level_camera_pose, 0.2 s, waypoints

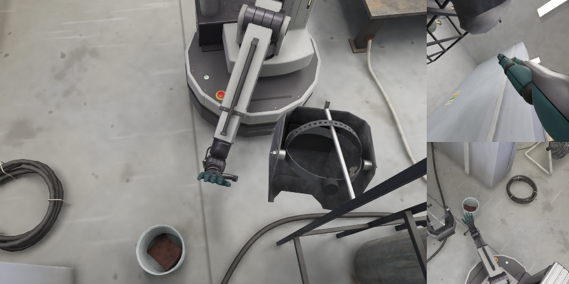R 6 1047 238, -17 -19 -97, 7 -98 18, 26, tips 55 104 75, 27 140 92, 4 150 97, -17 141 93, -39 120 82. Camera 1433, 1 92 39, 100 -1 0
R501762309483481403507402518026t500500500i500500500m500500500r500500500l500500500

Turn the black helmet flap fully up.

R521752314498433426522427565027t500501500
